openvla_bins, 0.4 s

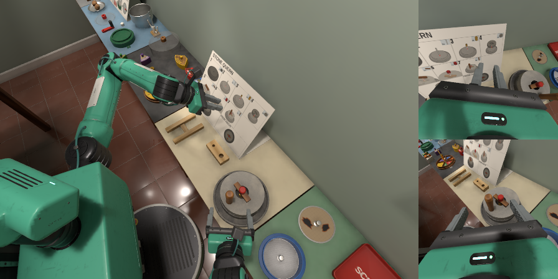R 62 223 649, 9 -46 88, 100 2 -9, 100. L 33 -130 796, 82 16 56, 17 85 -49, 24. Base. Camera 924, -7 -49 -87

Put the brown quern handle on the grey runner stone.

127 128 106 128 128 128 232 128 128 128 128 128 128 55 128 128 128
